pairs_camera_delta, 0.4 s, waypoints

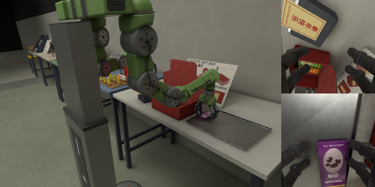R 392 132 1185, 4 89 46, -64 -33 69, 70, tips 18 -43 146, 18 43 146, -18 43 146, -18 -43 146. L 75 -151 1495, 31 94 15, 62 -32 72, 66, tips 18 41 146, 18 -41 147, -18 -41 147, -18 41 147. Base. Camera 598, -7 -93 -36

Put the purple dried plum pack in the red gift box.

R: position x=+8 y=+5 z=-6 rotation rx=-3.5 ry=-1.0 rz=-3.4 grip=-2 thumb thumb_x=+0 thumb_y=+3 thumb_z=+0 index index_x=+0 index_y=+0 index_z=+0 ring ring_x=+0 ring_y=+3 ring_z=+0 | L: position x=+0 y=+0 z=+0 grip=+1 index index_x=+0 index_y=+0 index_z=+0 middle middle_x=+0 middle_y=+0 middle_z=+0 ring ring_x=+0 ring_y=+0 ring_z=+0 | base forward=+0 left=+0 turn_left=+0.0
